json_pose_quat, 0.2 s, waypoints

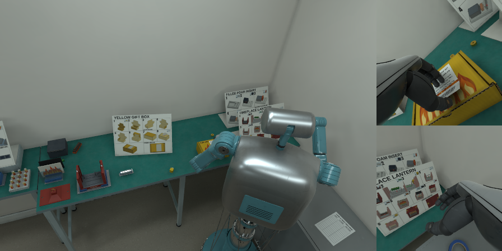R 571 -122 344, 1 60 -80, 95 -26 -18, 43, tips 15 18 125, 21 76 125, 4 76 126. L 425 325 109, 9 8 -99, -73 -67 -12, 36, tips 14 -17 124, 21 -68 125, 4 -68 125. Base. Camera -884 165 1472, 70 22 -68, 35 -94 6
{"right": {"position": [0.571, -0.122, 0.344], "rotation": [0.250, -0.772, -0.553, -0.189], "gripper": 0.043, "thumb": [0.015, 0.018, 0.125], "index": [0.021, 0.076, 0.125], "middle": [0.004, 0.076, 0.126]}, "left": {"position": [0.425, 0.325, 0.109], "rotation": [0.055, -0.914, 0.401, -0.024], "gripper": 0.036, "thumb": [0.014, -0.017, 0.124], "index": [0.021, -0.068, 0.125], "middle": [0.004, -0.068, 0.125]}, "base": [0.000, 0.000, 0.000]}

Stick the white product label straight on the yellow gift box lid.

{"right": {"position": [0.572, -0.122, 0.344], "thumb": [0.016, 0.018, 0.125]}, "left": {"position": [0.425, 0.325, 0.105], "rotation": [0.017, -0.912, 0.410, -0.004], "gripper": 0.022, "thumb": [0.015, -0.023, 0.125], "index": [0.021, -0.067, 0.125]}}
